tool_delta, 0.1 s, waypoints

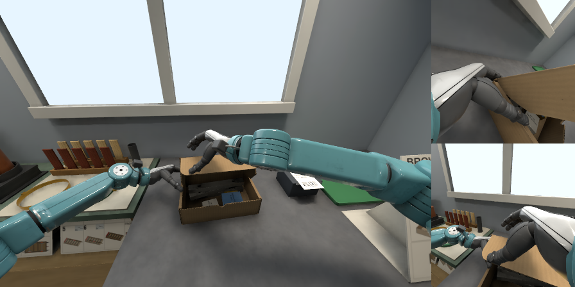R -67 231 344, -73 67 10, -14 -29 95, 74, tips 15 2 124, 21 92 126, 4 91 125. L -112 392 417, 90 36 -26, -23 -14 -96, 96, tips 26 13 123, 21 -105 124, 4 -106 125. Base. Head 0 29. Camera 1258, 0 48 88, 100 0 0

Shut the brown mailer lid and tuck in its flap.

R459482540511500509501t500500500i500500500m500500500 L489502507501498503500t470498497i500500500m500500501 B500499500 E503500
